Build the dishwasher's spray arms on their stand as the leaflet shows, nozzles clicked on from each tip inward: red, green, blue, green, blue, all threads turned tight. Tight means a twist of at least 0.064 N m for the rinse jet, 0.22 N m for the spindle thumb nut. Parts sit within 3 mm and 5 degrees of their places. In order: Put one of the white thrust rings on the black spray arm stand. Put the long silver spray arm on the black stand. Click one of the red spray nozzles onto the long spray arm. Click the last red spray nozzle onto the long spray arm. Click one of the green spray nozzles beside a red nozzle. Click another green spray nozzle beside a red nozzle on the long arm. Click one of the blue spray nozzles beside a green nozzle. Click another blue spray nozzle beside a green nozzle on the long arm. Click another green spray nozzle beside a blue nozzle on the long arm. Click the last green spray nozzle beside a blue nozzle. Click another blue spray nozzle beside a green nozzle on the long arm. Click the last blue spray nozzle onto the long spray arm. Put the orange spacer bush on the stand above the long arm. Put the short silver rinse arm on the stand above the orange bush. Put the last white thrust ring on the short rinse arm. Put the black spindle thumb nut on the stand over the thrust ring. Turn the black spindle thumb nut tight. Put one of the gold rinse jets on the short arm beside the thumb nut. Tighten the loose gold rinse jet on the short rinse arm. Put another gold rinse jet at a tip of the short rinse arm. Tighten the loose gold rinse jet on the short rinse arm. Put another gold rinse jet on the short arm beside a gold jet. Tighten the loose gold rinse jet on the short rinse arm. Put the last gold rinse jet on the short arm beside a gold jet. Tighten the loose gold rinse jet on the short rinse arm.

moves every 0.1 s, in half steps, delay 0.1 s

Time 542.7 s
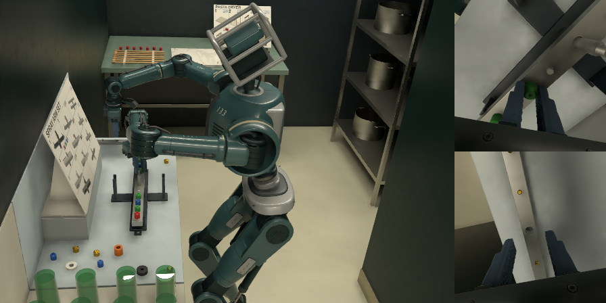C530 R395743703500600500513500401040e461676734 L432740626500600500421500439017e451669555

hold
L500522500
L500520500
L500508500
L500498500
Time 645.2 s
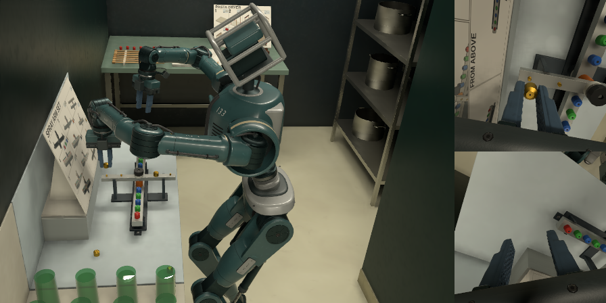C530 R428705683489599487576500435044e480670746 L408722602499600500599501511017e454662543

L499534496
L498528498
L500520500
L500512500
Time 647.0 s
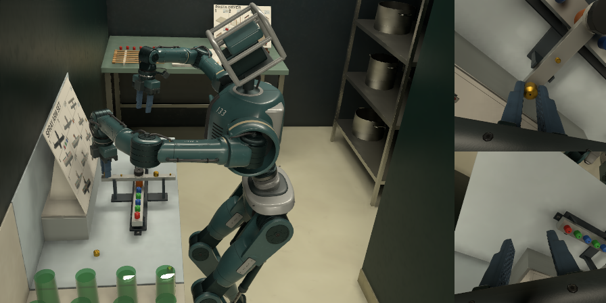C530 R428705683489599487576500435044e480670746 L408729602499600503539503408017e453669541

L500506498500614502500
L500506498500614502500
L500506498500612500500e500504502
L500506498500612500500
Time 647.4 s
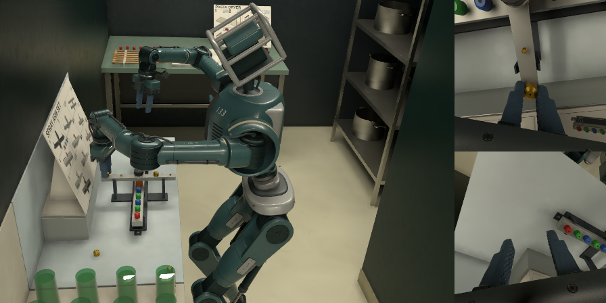C530 R428705683489599487576500435044e480670746 L408729602500600503456503410017e453670541

L500506498500614500500
L500506498500614500500
L500506498500612500500e499502504
L500506498500612500500
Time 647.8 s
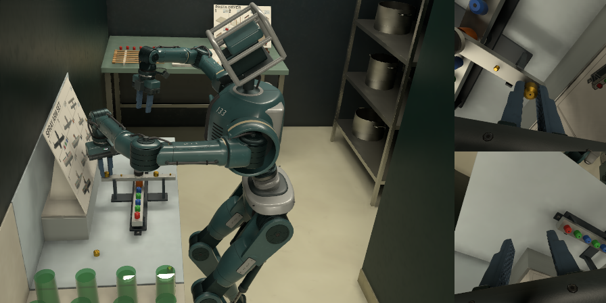C530 R428705683489599487576500435044e480670746 L408730602501600502404502473017e453671542

L500506498500614500500
L500506498500614500500e500504502
L500506498500614502500
L500506498500606502500
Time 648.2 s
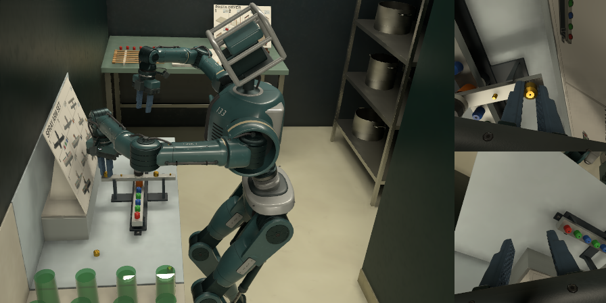C530 R428704683489599487576500435044e480670746 L408730602501600500416501554017e453671542

L500506498500566500500
L500506498500524498500
hold
hold
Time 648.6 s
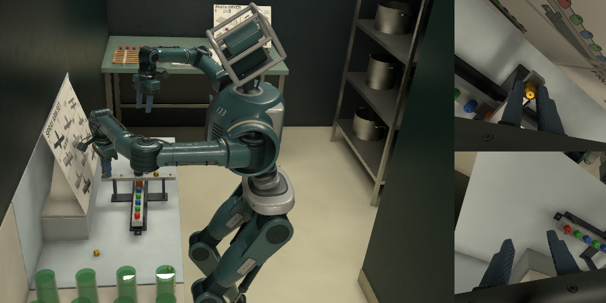C530 R428705683489599487576500435044e480670746 L408730602500600500443501582017e453672542

L500504498500450500510e500496498
L498504498500402500508
L498502498500382500500e500496498
L500498500500382500500
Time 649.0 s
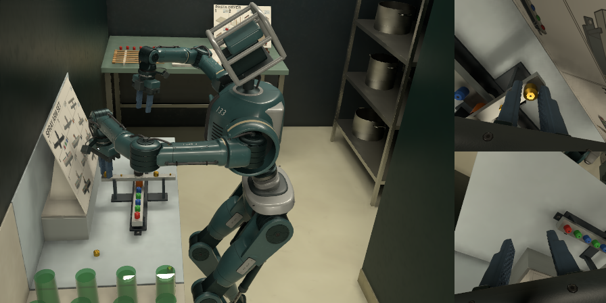C530 R428705683489599487576500435044e480670746 L408730601500600500412500548025e453672542

L500496500500382500500e500488500
L498496500500382500500
L500496500498382500500
L500500500498382500500
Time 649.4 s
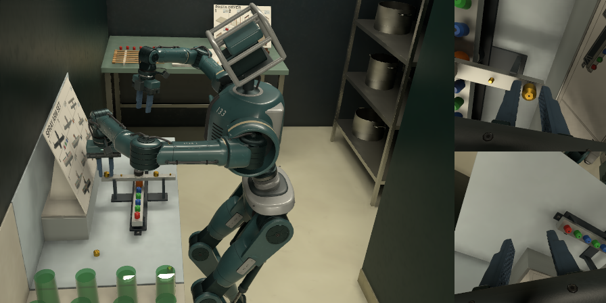C530 R428705683489599487576500435044e480670746 L407729601500600501408500462025e453670541

L500500500500382500500e500492500
L500500500500382500500
L500500500500380498500
L500502500500380498500e500494502
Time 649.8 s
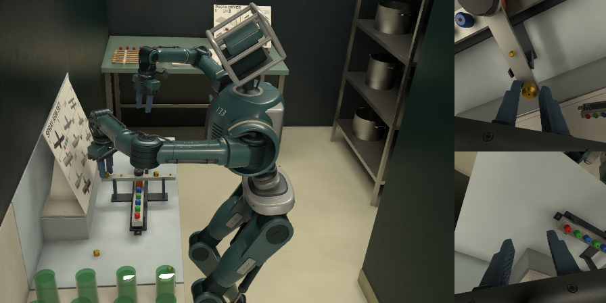C530 R428705683489599487576500435044e480670746 L408729601499600501471501404025e453669541

L500500500498382500500
L500498500498382500500
L500500500500382500500e500496500
L500502500500382500500
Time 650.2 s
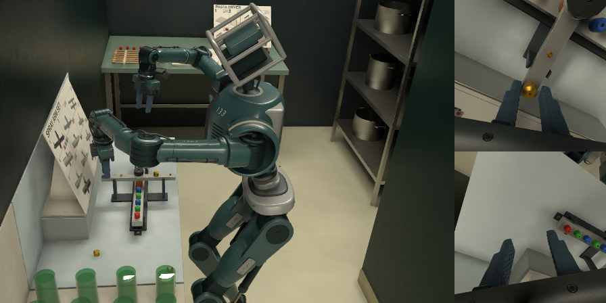C530 R428705683489599487576500435044e480670746 L408729601499600501557501418025e453668542

L500500500500382498500e499490504
L500500500500382498500
L500498500500382500500
L500500500498390500500e502490500
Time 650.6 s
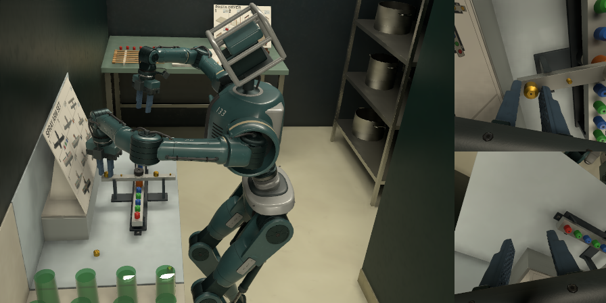C530 R428705683489599487576500435044e480670746 L408729602500600501600500493025e453666542

L500500500498430500500
hold
hold
hold
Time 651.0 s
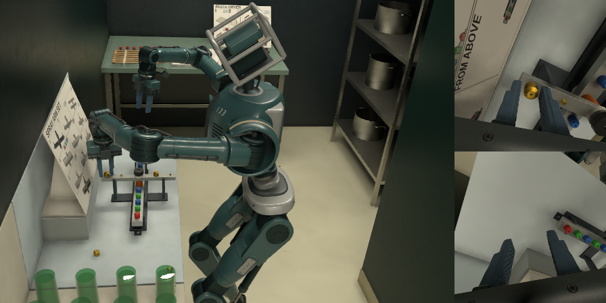C530 R428705683489599487576500435044e480670746 L408729602500600500594500534025e453665543

L500500500502550500488
L500500500502598500500
L500502500500616500500e500506500
L498502500500618502500
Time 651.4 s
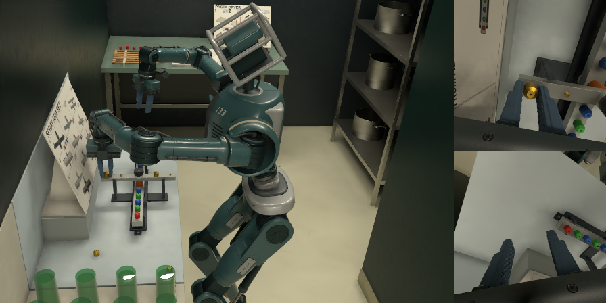C530 R428705683489599487576500435044e480670746 L408729602500600501599500488017e453667542

L498502500502618502500
L500502500502618500495e501506496
L500502498500618500500
L500502498500618500500
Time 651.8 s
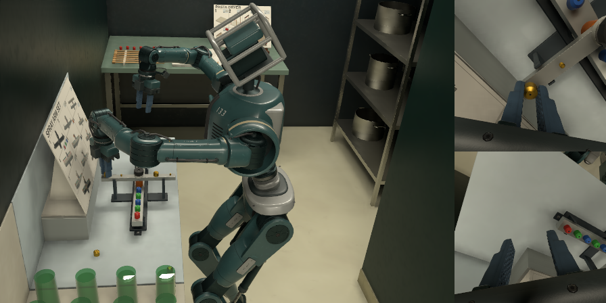C530 R428704683489599487576500435044e480670746 L408729602500600501553501415017e453668542

L500502498500618500500e500508498
L500502498500620500500
L500502498502620500500e500502498
L500502498502618500500
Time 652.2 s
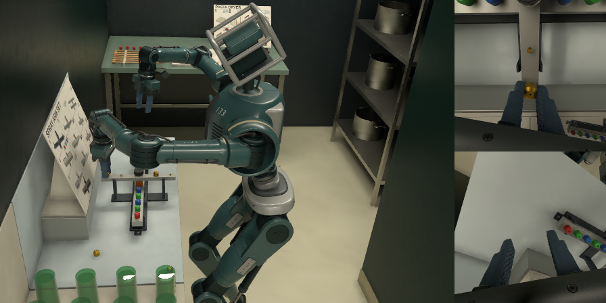C530 R428705683489599487576500435044e480670746 L408729602500600501466501406017e453669542

L500500498500618502500
L498500498500618502500e500502500
L498502498500618500500
L498502498500618502500
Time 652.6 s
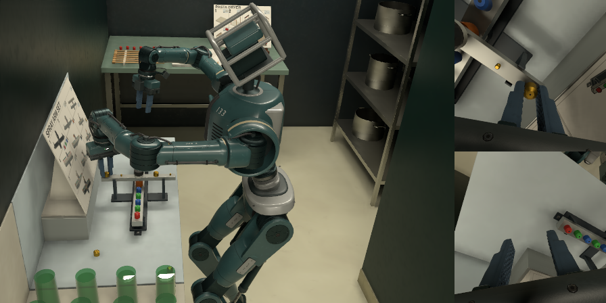C530 R428705683489599487576500435044e480670746 L408730602500600501406500467017e453671542

L498502498502618502500e501504496
L498502498502618502500
L498502498500618502500
L498502498500610502500e500502500
